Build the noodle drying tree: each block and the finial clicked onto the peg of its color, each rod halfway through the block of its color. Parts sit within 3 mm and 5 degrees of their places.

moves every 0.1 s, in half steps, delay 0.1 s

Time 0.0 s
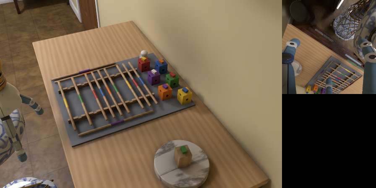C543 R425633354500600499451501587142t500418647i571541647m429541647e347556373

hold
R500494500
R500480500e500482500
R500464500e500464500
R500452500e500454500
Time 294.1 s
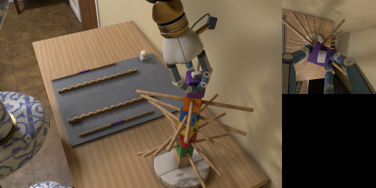C543 R535608368539591488501487401028t500448649i507503647m494503647e430552390

Rt500500499i503502500m498501500
Rt500488499m497502500
Rt500489499
Rt500489499i503501500m497502500
R500500500t500494499i503502500m497502500
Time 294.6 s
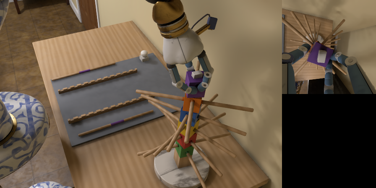C543 R535608368539591488501487401037t500439648i509504647m491504647e430552390

Rt500500499i503502500m497502500
Rt500505500i503502500m497502500
Rt500507500i503502500m497502500
Rt500506500i503503500m497502500
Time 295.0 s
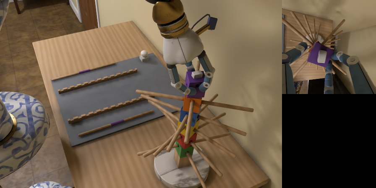C543 R535608368539591488501487401044t500437647i512506647m488506647e430552390

Rt500504500m497502500
Ri503502500m497502500
Rt500502500i503502500m497502500
Ri504502500m496502500
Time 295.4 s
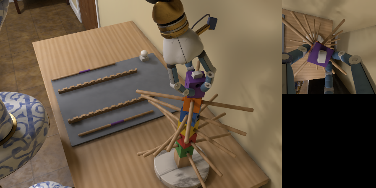C543 R535608368539591488501487401045t500443647i515509647m485508646e430552390

R500496500t500517499i518511500m482511500
R499480502t500511499i522513500m477513500
R498462506t500502499i524514500m475514500
R500448506t500491500i519511500m480512500
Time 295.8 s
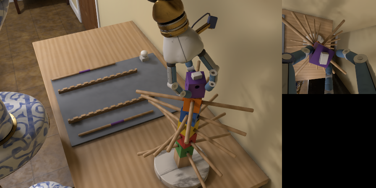C543 R535607368539591488501487401059t500453647i529516647m472516647e430552390

R501444502
R503460482502500501500t500495500
R502480461
R502494455
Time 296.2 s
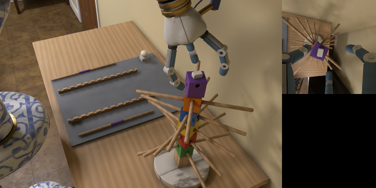C543 R535597367539591488501487401093t500445647i547527647m453527647e431553389

R502500463502498501500
R501500482
hold
hold
